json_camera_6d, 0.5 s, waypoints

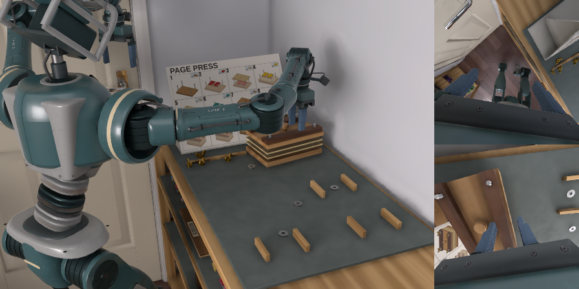R 249 -65 1451, 4 91 42, 42 37 -83, 42. L -324 -276 1542, 4 90 43, 84 20 -50, 110. Base. Camera 708, -4 -90 -43
{"right": {"position": [0.249, -0.065, 1.451], "rotation": [0.906, -0.209, 0.369, 0.422, 0.368, -0.828], "gripper": 0.042}, "left": {"position": [-0.324, -0.276, 1.542], "rotation": [0.535, -0.382, 0.754, 0.844, 0.198, -0.499], "gripper": 0.110}, "base": [0.000, 0.000, 0.000]}

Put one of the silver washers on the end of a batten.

{"right": {"position": [0.209, 0.031, 1.299], "rotation": [0.929, -0.191, 0.318, 0.369, 0.374, -0.851], "gripper": 0.042}, "left": {"position": [-0.324, -0.276, 1.542], "rotation": [0.535, -0.382, 0.753, 0.844, 0.198, -0.499], "gripper": 0.110}, "base": [0.000, 0.000, 0.000]}
